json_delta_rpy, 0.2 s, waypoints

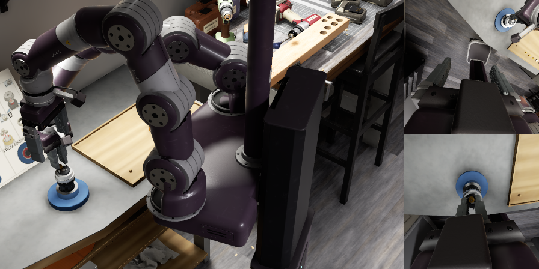R 511 -3 134, -1 0 -100, -33 -94 0, 19. L 371 185 399, 0 0 -100, 0 -100 0, 94. Base. Camera -344 1052 1309, 28 -71 -64, -93 -36 -1

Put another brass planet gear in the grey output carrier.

{"right": {"position": {"x": -17.6, "y": -26.0, "z": 14.3}, "rotation": {"roll": 0.4, "pitch": -0.1, "yaw": 0.3}, "grip": 0.29}, "left": {"position": {"x": -0.1, "y": -0.3, "z": 0.1}, "rotation": {"roll": 0.0, "pitch": -0.1, "yaw": 0.0}}}
